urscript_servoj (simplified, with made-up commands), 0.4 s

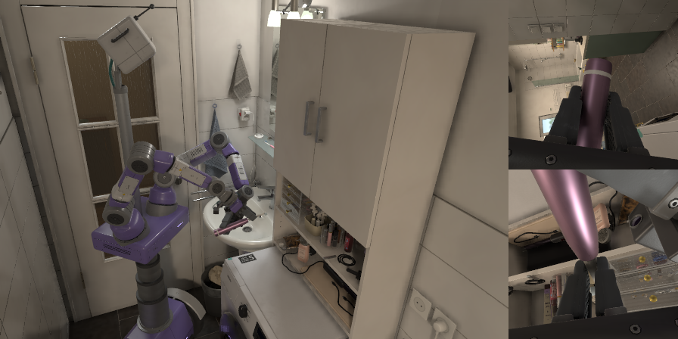R joints -22 29 0 106 -36 11 16, 554 33 323, 59 39 -71, -54 84 1, 11. L joints 28 46 34 107 47 45 -53, 454 -31 270, 0 -96 -26, 23 26 -94, 28. Torso joints 319. Camera 1013 -1198 1163, -31 85 -43, 93 36 2
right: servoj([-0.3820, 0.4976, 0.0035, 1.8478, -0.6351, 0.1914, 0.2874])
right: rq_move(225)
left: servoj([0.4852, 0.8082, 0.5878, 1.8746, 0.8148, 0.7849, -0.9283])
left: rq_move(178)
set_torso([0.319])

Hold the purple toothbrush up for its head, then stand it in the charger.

right: servoj([-0.3858, 0.4728, -0.0027, 1.8899, -0.6295, 0.2245, 0.2947])
right: rq_move(255)
left: servoj([0.4915, 0.8058, 0.5849, 1.8603, 0.8199, 0.7879, -0.9221])
left: rq_move(254)
